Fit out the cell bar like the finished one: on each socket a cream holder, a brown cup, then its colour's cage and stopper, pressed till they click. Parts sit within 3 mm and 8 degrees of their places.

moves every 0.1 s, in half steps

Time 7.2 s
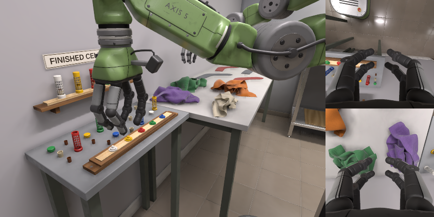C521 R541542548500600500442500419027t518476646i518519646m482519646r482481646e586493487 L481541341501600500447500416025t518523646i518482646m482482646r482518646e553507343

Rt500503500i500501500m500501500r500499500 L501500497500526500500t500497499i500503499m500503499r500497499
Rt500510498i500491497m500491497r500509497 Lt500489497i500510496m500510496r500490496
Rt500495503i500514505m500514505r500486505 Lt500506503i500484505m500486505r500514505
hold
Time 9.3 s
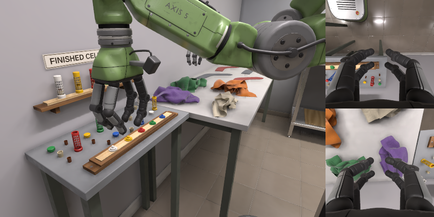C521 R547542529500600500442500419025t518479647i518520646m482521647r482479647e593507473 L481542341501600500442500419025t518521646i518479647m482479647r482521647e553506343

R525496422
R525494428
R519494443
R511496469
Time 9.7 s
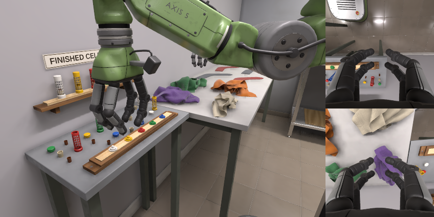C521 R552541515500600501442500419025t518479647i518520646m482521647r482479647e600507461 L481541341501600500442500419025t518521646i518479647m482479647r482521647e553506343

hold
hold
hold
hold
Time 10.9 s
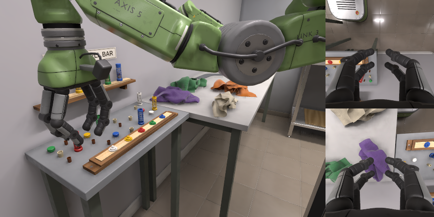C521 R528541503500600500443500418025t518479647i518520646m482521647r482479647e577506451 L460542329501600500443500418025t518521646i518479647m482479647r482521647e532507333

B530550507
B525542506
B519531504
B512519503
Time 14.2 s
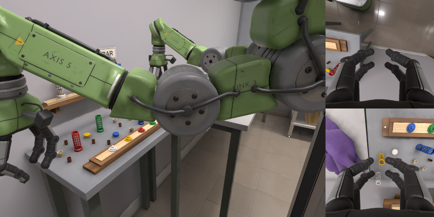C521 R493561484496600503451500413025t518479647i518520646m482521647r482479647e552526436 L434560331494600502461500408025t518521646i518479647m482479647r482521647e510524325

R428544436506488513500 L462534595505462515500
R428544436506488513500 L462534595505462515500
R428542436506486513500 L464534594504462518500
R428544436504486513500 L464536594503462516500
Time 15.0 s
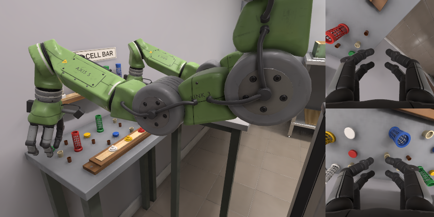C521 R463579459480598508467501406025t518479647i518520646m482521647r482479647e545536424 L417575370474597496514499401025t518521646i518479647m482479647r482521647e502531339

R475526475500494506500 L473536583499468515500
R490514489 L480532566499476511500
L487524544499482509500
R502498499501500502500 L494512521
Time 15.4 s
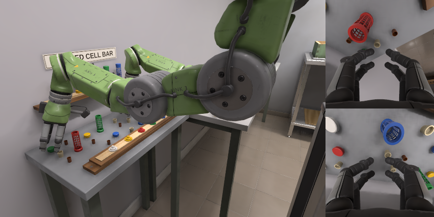C521 R459583455478597507469500405025t518479647i518520646m482521647r482479647e544537423 L412582383468594489532499405025t518521646i518479647m482479647r482521647e497530348

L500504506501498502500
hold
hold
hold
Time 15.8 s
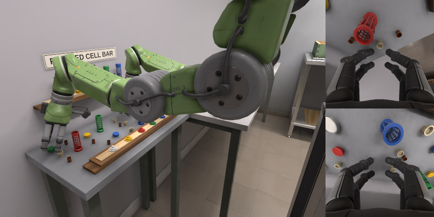C521 R459583455477597507469500405025t518479647i518520646m482521647r482479647e545537423 L412582384468594488533500406025t518521646i518479647m482479647r482521647e497530349

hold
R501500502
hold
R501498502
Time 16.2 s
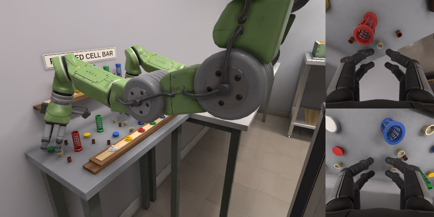C521 R459583456477597507469500405025t518479647i518520646m482521647r482479647e545537423 L412583384468594488533500406025t518521646i518479647m482479647r482521647e497530349

R503498501
hold
hold
R500496487501496504500
R496492470502492506500
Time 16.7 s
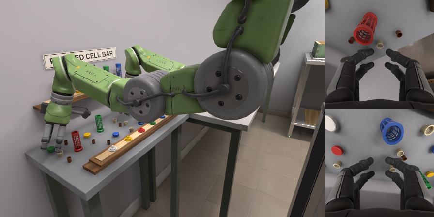C521 R459583454475597507471500404025t518479647i518520646m482521647r482479647e545537423 L412583384468594488533500406025t518521646i518479647m482479647r482521647e497530349

R492488452503488509500
R491490442504484511500
R493498448502486512500
R496508461501490508500
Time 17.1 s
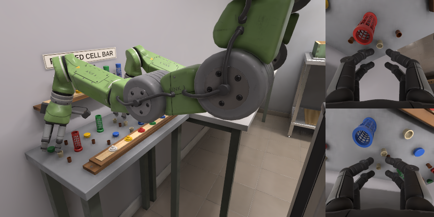C521 R457582444468594507480500402025t518479647i518520646m482521647r482479647e548540418 L412582384468594488533500406025t518521646i518479647m482479647r482521647e497530349

R499510477502494506500 L502498499
hold
hold
hold
R502512499
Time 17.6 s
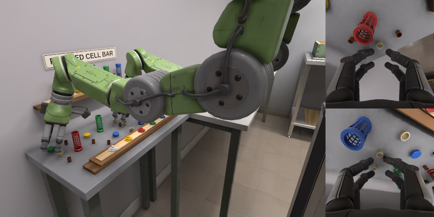C521 R456583442466594507482501402025t518479647i518520646m482521647r482479647e550541417 L412583384468594488533500406025t518521646i518479647m482479647r482521647e497530349

R501526497
R502530499
R502522499
R502512499498500501500
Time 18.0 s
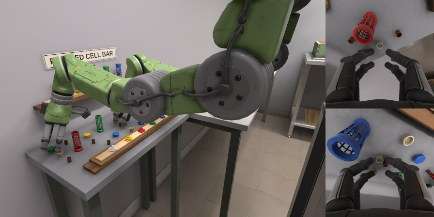C521 R456588442466594507482500402025t518479647i518520646m482521647r482479647e551543417 L412583384468594488533500406025t518521646i518479647m482479647r482521647e497530349

hold
R502498499500500500500
Rt500503500i500497500m500497500r500503500
Rt500505500i500495500m500495500r500505500
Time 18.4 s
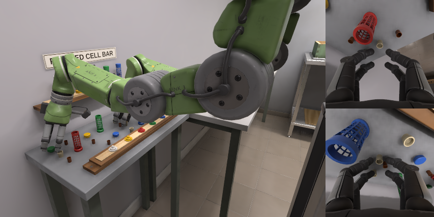C521 R456589442466594506482500402024t518480647i518520647m482521647r482479647e551543417 L412582384468594488533500406025t518521646i518479647m482479647r482521647e497530349

Rt500505500m500495500r500505500
Rt500505500i500495500m500495500r500505500
Rt500509497i500488496m500487496r500513496
Rt500517492i500475488m500475488r500525488
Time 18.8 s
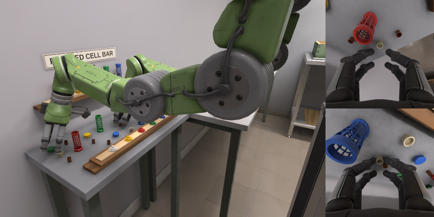C521 R456589442466594506482500402014t518485647i518515647m482514646r482486646e551543417 L412582384468594488533500406025t518521646i518479647m482479647r482521647e497530349

Rt500521489i500470483m500472484r500528484
Rt500515493i500477489m500485492r500515492
Rt500514495i500480491m500488495r500512495
Rt500512495i500481492m500490496r500510496
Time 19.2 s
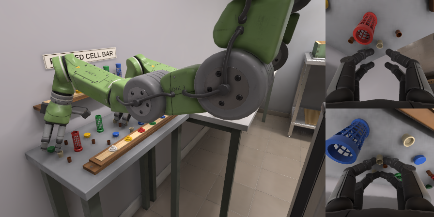C521 R456589442466594506482500402010t518487646i518513646m482505643r482495643e551543417 L412582384468594488533500406025t518521646i518479647m482479647r482521647e497530349

Ri500482493m500491496r500509496
R503494501t500515494i500479491m500488494r500512494
R504474499t500526486i500463478m500472482r500528482
R509452495500502500500t500537475i500451460m500460466r500540466
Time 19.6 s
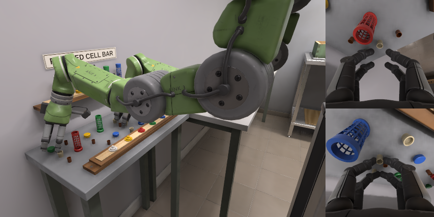C521 R456587442466594506482500402010t519488646i518514646m482505643r482495643e551542417 L412583384468594488533500406025t518521646i518479647m482479647r482521647e497530349

R522432478500512500500t500537474i500450459m500460465r500540465
R538428462500520500500t500537474i500450459m500459465r500541465
R553446444500530500500
R563474437500534500500i500450458
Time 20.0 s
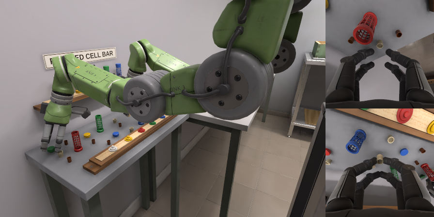C521 R463574435467594511469500405008t519489645i518513646m482504642r482496643e555542413 L412583384468594488533500406025t518521646i518479647m482479647r482521647e497530349

R564500434499536498500
R560516440499532498500
R546526455499526498500
R532526470499518498500
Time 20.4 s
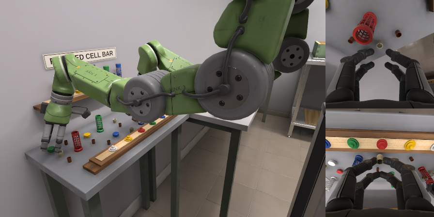C521 R475576423470594518449500414008t519489645i518513646m482504643r482496643e565546407 L412582384468594488533500406025t518521646i518479647m482479647r482521647e497530349

R518516484
hold
hold
hold
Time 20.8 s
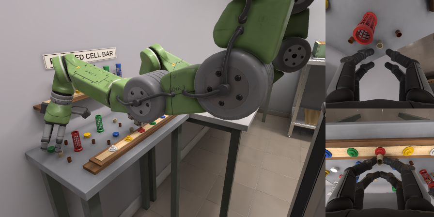C521 R477578421472594519446500416008t519489645i518513646m482504643r482496643e567547407 L412583384468594488533500406025t518521646i518479647m482479647r482521647e497530349

R502500499 L502514499
R501502497 L501530502
L503534501
R502502499 L500522500t500497500i500503500m500503500r500497500
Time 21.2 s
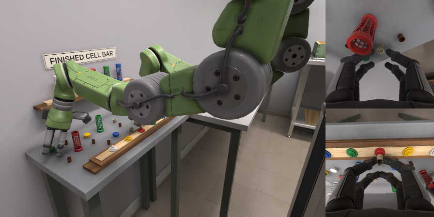C521 R476579421472594519446500416008t519489645i518513646m482504643r482496643e567547407 L412588384468594488533500406025t518521646i518479647m482479647r482521647e496531349

R502502499 L502512499t500495500i500505500m500505500r500495500
R502502499 Lm500505500r500495500
R502502499 Lt500495500i500505500m500505500r500495500
Lt500492497i500512495m500512495r500488495
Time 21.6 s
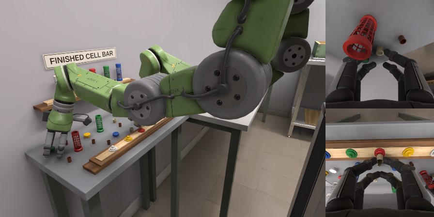C521 R476580421472594519446500416008t519489645i518513646m482504643r482496643e567547407 L412589384468594488533500406015t518515647i518484647m482485647r482515647e497531349

R503502501 Lt500483492i500525488m500525488r500475488
R502504499 Lt500481491i500528486m500527486r500473486
R502506499 Lt500484493i500524489m500516492r500484492
R502510499 Li500522490m500514493r500486493
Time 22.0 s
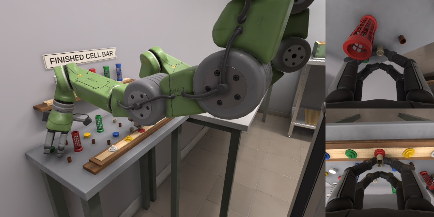C521 R476580421472594519446500416008t519489645i518513646m482504643r482496643e567547407 L412589384468594488533500406010t518513646i518487645m482495642r482505642e497531349

R504516499 Lt500486494i500520491m500512494r500488494
R504522499 Lt500487494i500519492m500511495r500489495
R504528499 Lt500488495i500517493m500510496r500490496
R504532499t499535476i501450458 Li500516493m500509496r500491496
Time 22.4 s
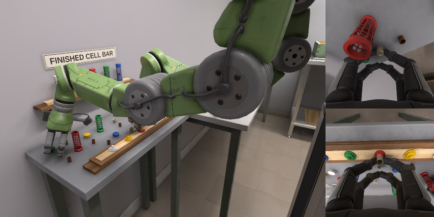C521 R476582421471594519446500416008t519489645i518513645m482504643r482496643e567548407 L412589384468594489533500406010t519513646i518487646m482494643r482506643e497531349

R504530499t500536475i500450459 Lt500489496i500516494m500508497r500492497
Rt500529483i500459473m500467476r500533476 L500500500t500490496i500515494m500507497r500493497
R504518501t501511496i500484494m500487494r500513494 Lt500491497i500513495m500506498r500494498
R504506501t501500500i500500501m500500501r500500501 Lt500492497i500512495m500504498r500496498
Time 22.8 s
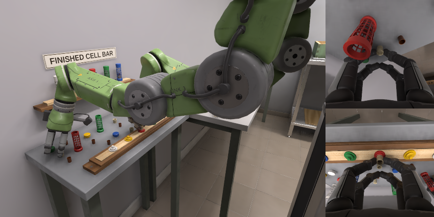C521 R477582421471594518446500416010t518488645i518514645m482505643r482495643e567548407 L412589384468594488533500406011t519514646i518486646m482494643r482506643e496531349

R502504499m500499500r500501500 Lt500493497i500510496m500502499r500498499
R504504499m500499499r500501499 Lt500495498i500508498m500501500r500499500
Li500506498m500499500r500501500
Lt500496498
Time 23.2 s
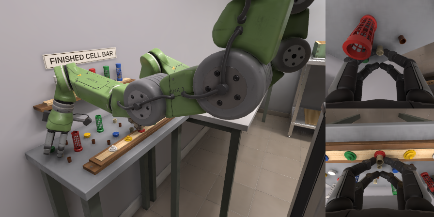C521 R477582421472594518446500416013t519487645i518515646m482507644r482493644e567548407 L412589384468594488533500406012t519514646i518486646m482493644r482507644e497531349

R502504499i500497499 Lt500496499i500506498
Lm500499501r500501501
Rt499503499i500496498 Lt500494498i500509496m500502499r500498499
L501498502m500503499r500497499
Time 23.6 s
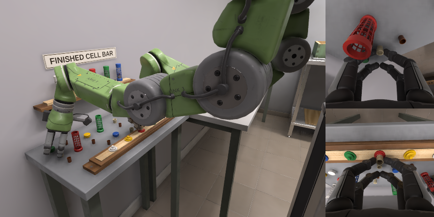C521 R476582421472594519446500416012t518487645i518515646m482507644r482493644e567548407 L412589384468594488533500406012t519514646i518486646m482493644r482507644e497531349

Ri500495499 Lt500495498i500508497m500501499r500499499
Rt500503499i500495499 Lt500496498i500506498
Rt500504499i500494499 Li500505498m500499500r500501500
Li500506498
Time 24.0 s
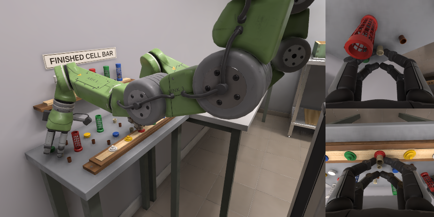C521 R477582421472594519446500416012t518487645i518515646m482507644r482493644e567548407 L412589385468594488533500406012t519514646i518486646m482492644r482508644e496531349

R502500499i500494498 Lt500494498i500507498m500501500r500499500
Rt501504499i500493498
Li500508497
Rt501505498
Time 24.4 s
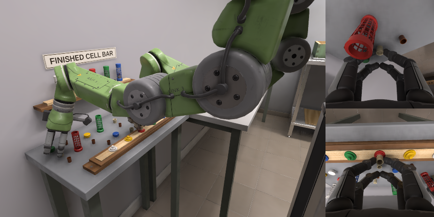C521 R476582421472594519446500416012t519487646i518515646m482507644r482493644e567548407 L412589385468594488533500406012t519514646i518485646m482493644r482507644e496531349

R502498499t500505498i500492497
hold
R502500499
Rt500506498
Rt500502498i500495497m500501499r500499499 L502494499t500490496i500515494m500508497r500492497
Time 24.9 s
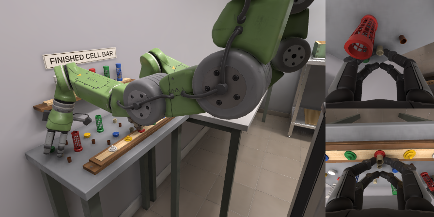C521 R476582421472594519446500416012t519487645i518515646m482507644r482493644e567548407 L412589385468594488533500406012t519514646i518486646m482493644r482507644e496531349

R502502499t500497499i500499498m500509501r500491501 L502476499t500478489i500532483m500524486r500476486
R502504499t499495499i500501498m500511502r500489502 L502458499t500466478i500546465m500538470r500462470
R502502499501498502500t499493500i500503499m500511502r500489502 L507440502500502500500t500463474i500549459m500541464r500459464
R503496501t499493501i500504500m500507502r500493502 L514434504500506500500t500463474i500549459
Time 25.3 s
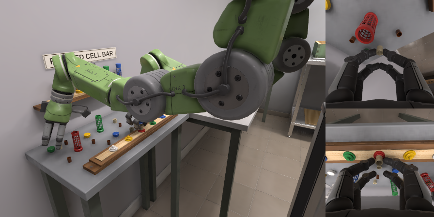C521 R476582421471594519446500416019t518481645i518516644m482517645r482483645e568548407 L412580385467594489532500405008t519512645i518487646m482496642r482504642e497529349

R497478505500500500500t500496502i500505502m500505502r500495502 L524430509500510500500
R486462515500502500500t500499502m500503501r500497501 L534434512500516500500t499464475i500550459
R463462534 L545444514499522498500
R440474554 L555456520499526498500
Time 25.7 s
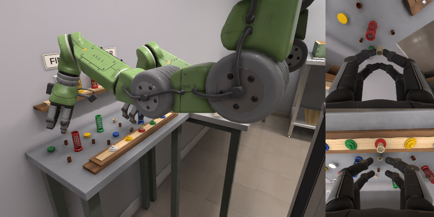C521 R471576425471594519446500416026t518479647i518520646m482521647r482479647e563546408 L420567387466594493520500402008t518511645i518487646m482496642r482504642e501527348

R429490564 L567472524500532500500
R425500567 L577488529500536500500
R427510567 L582500530499538498500
R429516566 L582506530499538498500
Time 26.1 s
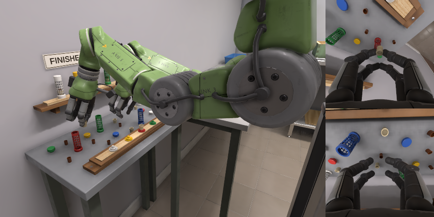C521 R456577439472594519446500416025t518479647i518520646m482521646r482479646e548540413 L435565393465594502495500400008t518511645i518487646m482496642r482504642e510529344

R432522563 L582516530499540498500
R440524554 L582522530500540500500
R456524540 L581528528500538500500
R471520527 L581530528499538498500
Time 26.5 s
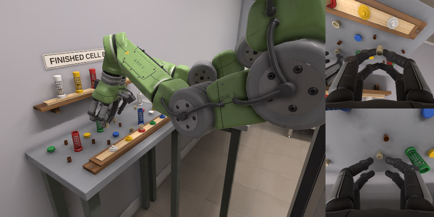C521 R444582450472594519446500416025t518479647i518520646m482521646r482479646e537535419 L451570400467594511468500405008t518511645i518487646m482496642r482504642e520533338

R487512513 L580534526499538498500
L573534524500534500500
L557534519500526500500
L539526514500518500500
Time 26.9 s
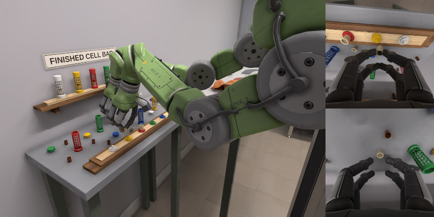C521 R443583450471594519446500416025t518479647i518520646m482521646r482479646e535534420 L464577404470594517448499415008t518511645i518487646m482496642r482504642e527537333

L522516508
hold
hold
hold
hold
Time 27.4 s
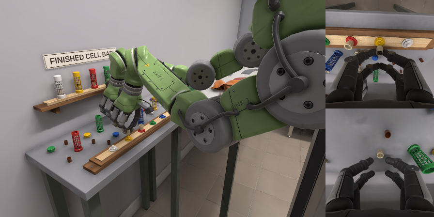C521 R443583451471594519446500416025t518479647i518520646m482521646r482479646e536534420 L466578405471594518446500416008t518511645i518487646m482496642r482504642e528538332

hold
hold
R502498499
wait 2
R501512497 L504502499
R499526496 L506504498
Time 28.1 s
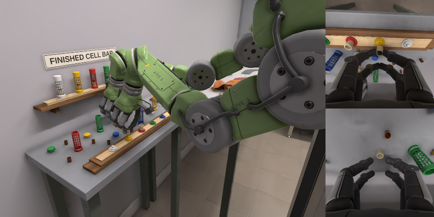C521 R443585450471594519446500416025t518479647i518520646m482521646r482479646e536534420 L466578405471594518446500416008t518511645i518487646m482496642r482504642e528538332

R501528496 L504504499
R501520497t500503500i500498501m500497500r500503500 L502502499
R502510499t500506500i500496501m500495500r500505500 L502502499t501465476i499550458
Ri500496500 L502502499
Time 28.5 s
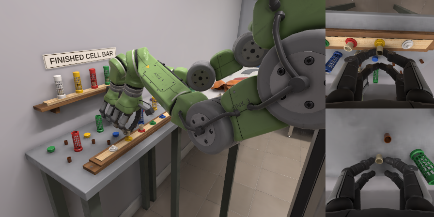C521 R443589450471594519446500416020t518483647i518518647m482518647r482482647e536535419 L466579405471594518446500416008t518512645i518487646m482496642r482504642e528538332

Rt500505500i500495500m500495500r500505500 L502502499
Rt500504499i500494498m500495499r500505499 L502502499
Rt500511496i500483494m500484494r500516494 L502502499
Rt500503499i500497499m500498499r500502499 L502502499
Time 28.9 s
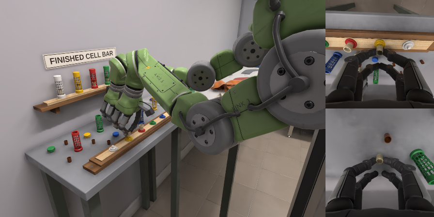C521 R443589450471594519446500416011t518486646i518514646m482508644r482492644e536535419 L466580405471594518446500416008t519512645i518487646m482496642r482504642e528538332

Rt500507497i500491497m500494498r500506498 L502506499
Rt500510496i500487495m500494498r500506498 L502510499
Rt500509497i500489496m500495498r500505498 L502514499
R502500499t500507497i500490496m500497499r500503499 L504520499
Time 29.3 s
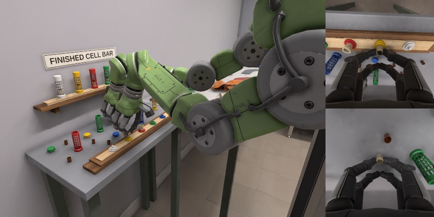C521 R443588450471594519446500416011t518487646i518514646m482506644r482494644e536535419 L466581405471594519446500416008t519511645i518487646m482496642r482504642e528538332

Rt500505498i500492497m500501500r500499500 L504526499
Rt500504499i500494498m500502501r500498501 L504530499499502498500
Rt500503499i500496499m500503501r500497501 L504532499t500464475i500550459
Ri500497499m500503501r500497501 Lt500471483i500541473m500533476r500467476
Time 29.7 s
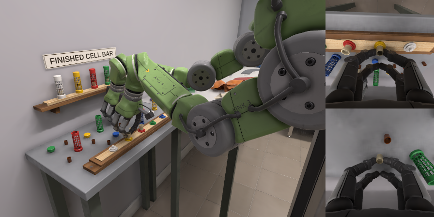C521 R443589450471594519446500416012t518486647i518514647m482509644r482491644e536535419 L466582405471594519445500416008t519512645i518487645m482496642r482504642e528539332

Rt501503499m500504501r500496501 L505514496t500489496i500516494m500513494r500487494
Ri500497499m500503501r500497501 L503502497t500501500i500500501m500501500r500500501
Rt500502499i500497499 L504500499t500499500m500501500r500499500
Rt500503499i500496499m500500501r500500501 L504502499t500499499m500501499r500499499
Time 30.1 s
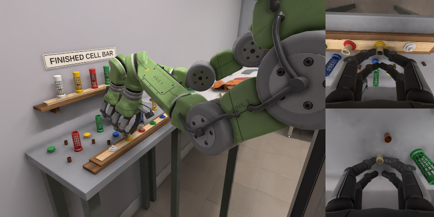C521 R443589450471594519446500416013t518486647i518515647m482512645r482488645e535535419 L466582405472594518445500416012t519514646i518485646m482494644r482507644e528539332

R504498499t500504499i500495499m500498500r500502500
Ri500493498m500497499r500503499
R504494499t500507497i500489496m500493497r500507497 Lt500500499i500500499m500499499r500501499
R506474500t500519490i500472485m500477487r500523487 Lt500506500i500495499m500491501r500509501
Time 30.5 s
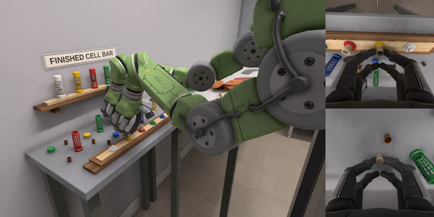C521 R443588450471594519446500416011t519487647i518514647m482507644r482493644e536535419 L466582405472594519445500416013t519514645i518485646m482493643r482507643e528539332

R513448502t500532480i500456469m500463473r500537473 Lt500508501i500494500m500489502r500511502
R537426502t500537473i500450458m500459464r500541464 L502500499501498502500t500509502i500493501m500489503r500511503
R564418502t500537474m500460466r500540466 L502496499t500503501i500497501m500493502r500507502
R590428504i500450459m500460466r500540466 Lm500496501r500504501
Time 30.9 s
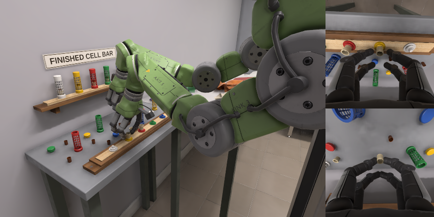C521 R452573450471594519446500416008t519489645i518514646m482504642r482496642e541536419 L466582405471594519446500416028t519523646i518479647m482481646r482519646e529539331

R603442506i500450458 L504492499t500498500m500497501r500503501
R611462505 L502474499
R614476506 L501454508499502498500
R616492506 L498462543496502495500
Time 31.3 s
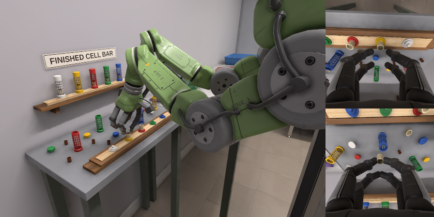C521 R474566451470594519446500416008t519489645i518514646m482504642r482496642e556541417 L466576406472594519445500416026t519521646i518479647m482479647r482521647e528537333

R616506506 L495486580495500491500
R608528506 L493514597492500490500
R593546507 L494532595495500491500
R563554504 L496538571496500493500
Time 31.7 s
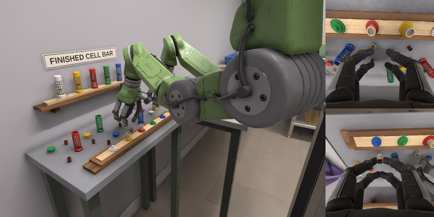C521 R495572453471594519446500416008t519489645i518514646m482504642r482496642e574546412 L465580425478597514445499416026t519521646i518479647m482479647r482521647e519533349

R534550499 L500532544
R513530496 L500520519501500497500
hold
hold
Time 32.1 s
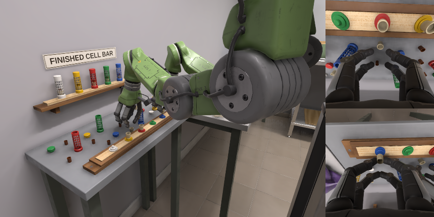C521 R497578453471594519446500416008t519489645i518514646m482504642r482496642e580549410 L465584429480597513446500416026t519521646i518479647m482479647r482521647e516532354

L502498499
R500500500 L502502499
L502514499
R499502498 L501526497
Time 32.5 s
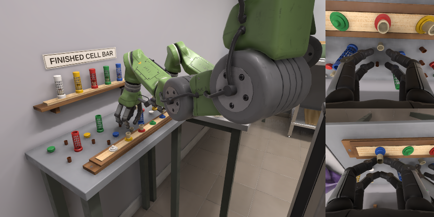C521 R497578453471594519446500416008t519489645i518514646m482504642r482496642e579549410 L465586429480597513446500416026t519521646i518479647m482479647r482521647e516533354

R499502498 L501528497
R499502498 L501522497t500498500i500503500m500503500r500497500
R501502497 L501510497t500495500i500505500m500505500r500494500
R501502497t500535476i501449458 Li500505500m500505500
